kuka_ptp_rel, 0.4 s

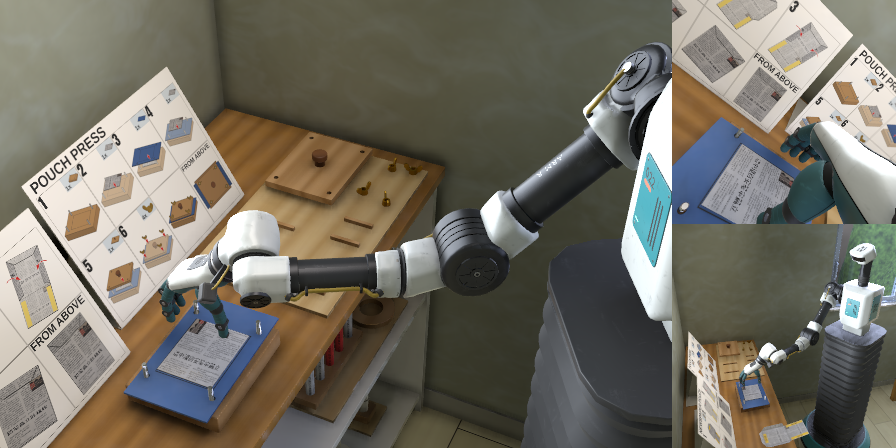R joints 38 -2 54 -23 -59 35, 648 -258 902, 2 -1 -100, 88 -47 2, 78, tips 15 -3 125, 21 89 126, 4 91 126, -12 90 121, -28 97 106. Torso joints 442. Base. Camera 485 859 2001, -4 -77 -63, -100 7 -1

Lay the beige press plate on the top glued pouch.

GRIP(47.2)
SET_thumb({thumb_x -0.4, thumb_y 15.2, thumb_z 0.2})
SET_index({index_x 0.0, index_y -13.1, index_z 0.4})
SET_middle({middle_x 0.0, middle_y -16.2, middle_z 0.0})
SET_ring({ring_x 0.0, ring_y -16.6, ring_z -0.1})
SET_little({little_x 1.2, little_y -20.1, little_z 3.2})
